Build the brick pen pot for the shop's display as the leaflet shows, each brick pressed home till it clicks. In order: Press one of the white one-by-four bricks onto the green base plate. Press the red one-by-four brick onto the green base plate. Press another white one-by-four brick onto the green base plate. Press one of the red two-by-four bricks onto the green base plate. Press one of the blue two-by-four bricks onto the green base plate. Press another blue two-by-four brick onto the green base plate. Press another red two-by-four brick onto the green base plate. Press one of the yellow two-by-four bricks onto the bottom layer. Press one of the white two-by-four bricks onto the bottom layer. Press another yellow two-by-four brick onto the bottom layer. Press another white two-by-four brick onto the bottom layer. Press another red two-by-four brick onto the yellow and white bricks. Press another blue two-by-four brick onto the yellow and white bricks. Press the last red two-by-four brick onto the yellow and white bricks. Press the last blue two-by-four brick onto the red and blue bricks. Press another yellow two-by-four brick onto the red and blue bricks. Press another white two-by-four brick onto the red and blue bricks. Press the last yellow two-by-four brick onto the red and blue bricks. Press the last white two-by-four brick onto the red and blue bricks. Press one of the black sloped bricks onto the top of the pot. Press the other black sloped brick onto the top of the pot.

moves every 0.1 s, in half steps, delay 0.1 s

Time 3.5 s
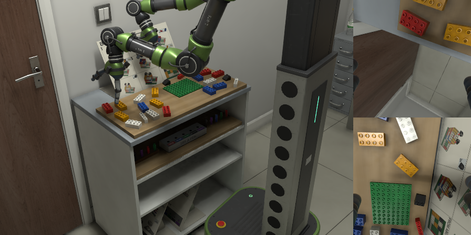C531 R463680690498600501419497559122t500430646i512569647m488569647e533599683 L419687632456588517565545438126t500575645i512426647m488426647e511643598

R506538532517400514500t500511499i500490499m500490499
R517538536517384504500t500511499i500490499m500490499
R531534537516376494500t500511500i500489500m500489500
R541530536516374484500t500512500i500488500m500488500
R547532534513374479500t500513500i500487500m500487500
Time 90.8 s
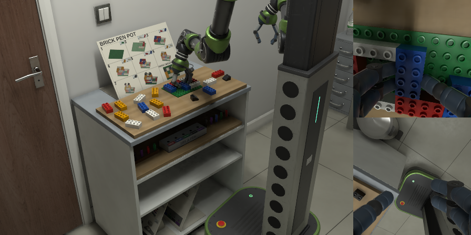C531 R605677734500600500598500480046t500468645i512531647m488531647e612648649 L499718698509598517424517438024t500517641i512475646m488476647e531642619

hold
L505532491499500496500
hold
hold
hold
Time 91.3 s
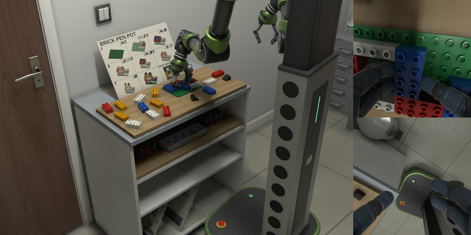C531 R605677734500600500598500480046t500468645i512531647m488531647e612648649 L499718698511598518424519438024t500516640i512475647m488475647e531642619

L505516496494500499500t500482493i500523493m500524492
L506502501488500502500t500494498i500508498m500509498
L507496502483500504500t500501500i500499500m500499500
L505494503481500505500t500502500i500498500m500498500
L505490503484500506500t500502500i500497500m500497500
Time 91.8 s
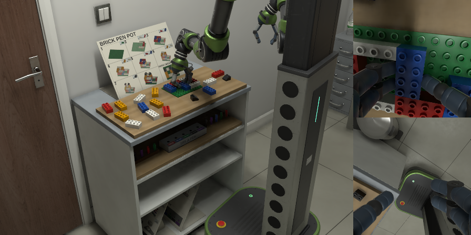C531 R604678734500600500598500480046t500468645i512531647m488531647e612648649 L499718699509599510424514437028t500519641i512474647m488474648e531641623

L504484502487502506500t500502500i500496500m500496500
L504468499t500508503i500496500m500495500
L507454499t500512504m500497499
L527458511505500496500t500510504i500499500
L548472523509500490500t500505502
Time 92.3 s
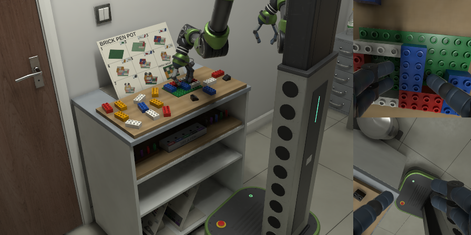C531 R605677734500600500598500480046t500468645i512531647m488531647e612648649 L501712699507600505423509437044t500530645i512469647m488469647e531639625

L545486523511500488500
L530494514
hold
hold
hold
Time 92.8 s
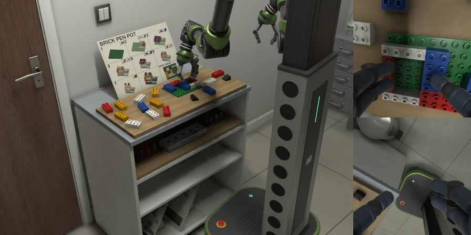C531 R605677734500600500598500480046t500468645i512531647m488531647e612648649 L507710703512599510424516437045t500532645i512469647m488469647e532640625

hold
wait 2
L502506499
L503512500
L503518497
L502520496
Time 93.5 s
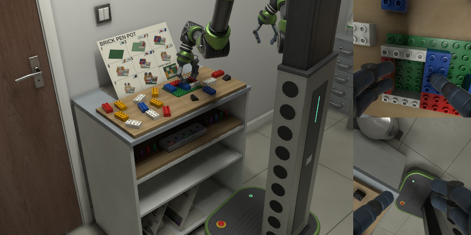C531 R605677734500600500598500480046t500468645i512531647m488531647e612648649 L507712703512599510424516437045t500531645i512469647m488469647e532640625

L499522493
L498524491
L498528491t500503501
L500530490t500505502
L501530492t500507503
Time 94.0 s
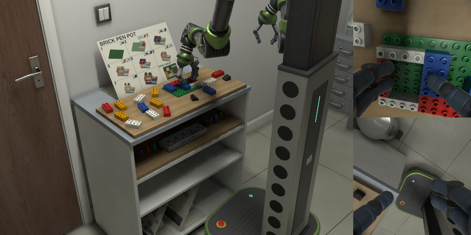C531 R605677734500600500598500480046t500468645i512531647m488531647e612647649 L506713702511599510424514437040t500526643i512469647m488469647e532639626

L502526493t500509504
L503514497502500496500t500510504
L506500501t500512504
L505488503t500513504
L504480502t500512503
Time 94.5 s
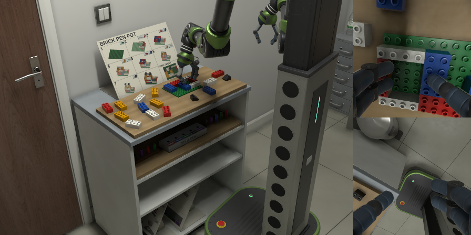C531 R605678734500600500598500480046t500468645i512531647m488531647e612648649 L507712703511599509424514437043t500530646i512469647m488469647e532639626

L502482499t500511502
hold
Lt500503500
Lt500500499
L500498497t500495499
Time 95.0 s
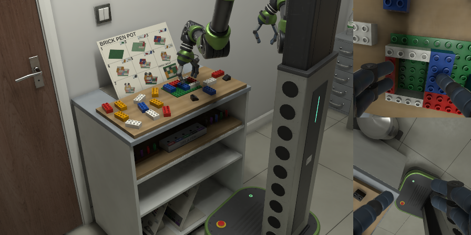C531 R605677734500600500598500480046t500468645i512531647m488531647e612648649 L507710703512599510424516437053t500539647i512469647m488469647e533640625

Lt500493499
Lt500494499
L511494507500510503500t500500499i500496500m500496500
L527484519501528504500
L552478540502554509500
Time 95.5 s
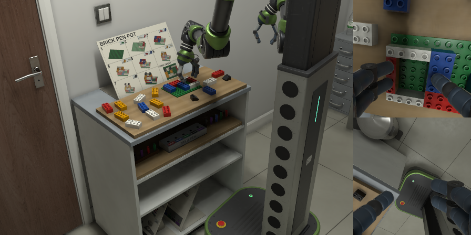C531 R605677734500600500598500480046t500468645i512531647m488531647e612648649 L508709704512599509421515441050t500534646i512467647m488467647e533640625

L574478558502578512500
L592482570503594513500
L598486574503604513500
L602490576502608512500
L601490577500610510500
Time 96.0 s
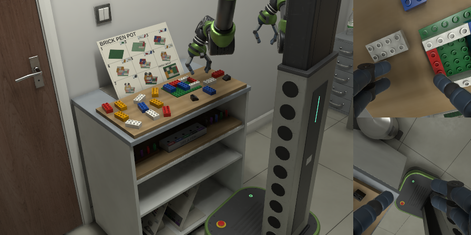C531 R605678734500600500598500480046t500468645i512531647m488531647e612648649 L525706717508600504400508497053t500535646i512466647m488465647e540638630

L602490579500610510500
L601492577499608508500
L595492574498602507500
L584492563498588504500
L562494547500566503500
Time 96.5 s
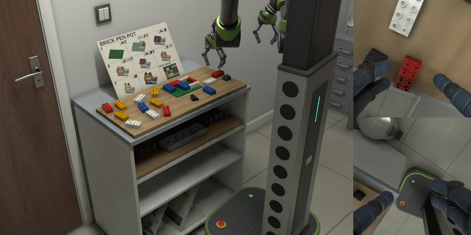C531 R605678734500600500598500480046t500468645i512531647m488531647e612648649 L544705733503600498422504563053t500535646i512466647m488465647e547632638

L537496526501540502500
hold
hold
hold
hold
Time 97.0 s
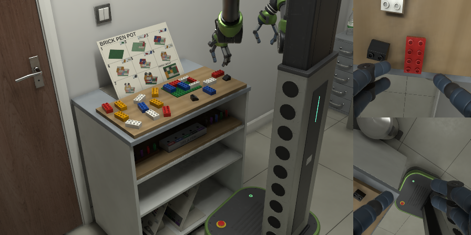C531 R605678734500600500598500480046t500468645i512531647m488531647e612648649 L548705736502600497435503576053t500535646i512466647m488465647e548631640

hold
L499532498t500495500i500505500m500505500
L499564498
L497580497t500495500i500505500m500505500
L500572497t500495500i500505500m500505500
L499548496t500495500i500506500m500505500
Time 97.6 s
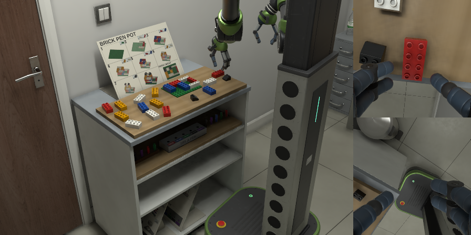C531 R605678734500600500598500480046t500468645i512531647m488531647e612648649 L548714736502600497435503576043t500531646i512470647m488470647e549627644

Lt500495500m500505500
Lt500495500i500506500m500505500
L500502497t500495500i500506500m500505500
Lt500495500i500506500m500505500
L502496499t500499500i500501500m500505500
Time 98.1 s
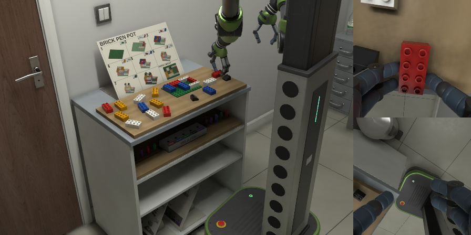C531 R605678734500600500598500480046t500468645i512531647m488531647e612648649 L548718736502600497435503576029t500524646i512478647m488477647e549626646

L500476497t500493498i500506498m500505499
L500456497t500481492i500516494m500514495
L500456497t500469485i500524490m500522491
Lt500467483i500526489m500525489
Li500527489m500526489
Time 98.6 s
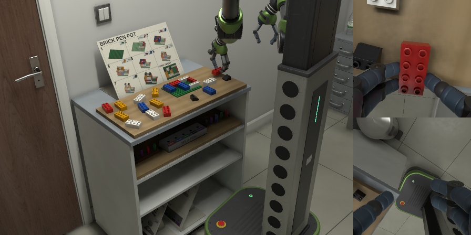C531 R605678734500600500598500480046t500468645i512531647m488531647e612648649 L548713736502600498435503576025t500521645i512479647m488479647e549629643

hold
Lt500470485
hold
L496496495
L481482480
L458468459499500498500
